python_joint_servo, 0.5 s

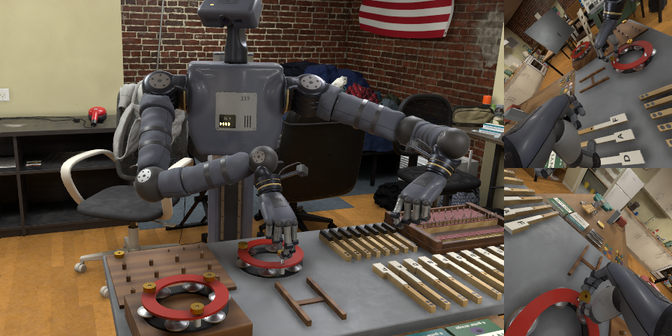R joints 50 4 -64 94 17 -87 50, 529 92 65, 3 -1 -100, 95 30 2, 18, tips 14 30 124, 24 63 126, 6 63 126, -10 43 56, -22 42 51. L joints 55 63 -46 79 102 -75 -53, 559 385 132, 0 0 -100, -50 87 0, 31, tips 16 -15 107, 16 -79 108, 6 -44 74, -9 -40 66, -21 -39 59. Torso joints 673. Base. Camera 1655 -98 584, -96 9 -27, 9 100 3
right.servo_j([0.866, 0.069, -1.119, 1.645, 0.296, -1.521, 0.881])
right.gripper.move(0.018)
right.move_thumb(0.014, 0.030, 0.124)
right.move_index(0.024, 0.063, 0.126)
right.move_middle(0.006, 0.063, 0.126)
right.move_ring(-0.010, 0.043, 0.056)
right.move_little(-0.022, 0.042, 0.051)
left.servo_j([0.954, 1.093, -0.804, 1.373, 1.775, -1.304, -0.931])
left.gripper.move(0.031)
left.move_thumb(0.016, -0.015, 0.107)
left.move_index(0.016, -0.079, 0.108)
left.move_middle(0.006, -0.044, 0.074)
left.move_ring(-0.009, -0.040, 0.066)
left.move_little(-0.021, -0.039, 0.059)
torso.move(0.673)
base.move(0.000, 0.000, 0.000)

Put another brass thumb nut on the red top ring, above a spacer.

right.servo_j([0.859, 0.063, -1.125, 1.628, 0.285, -1.517, 0.886])
right.gripper.move(0.003)
right.move_thumb(0.014, 0.037, 0.123)
right.move_index(0.023, 0.060, 0.125)
right.move_middle(0.006, 0.058, 0.124)
left.move_index(0.015, -0.079, 0.108)
left.move_middle(0.006, -0.043, 0.073)
left.move_little(-0.021, -0.039, 0.060)
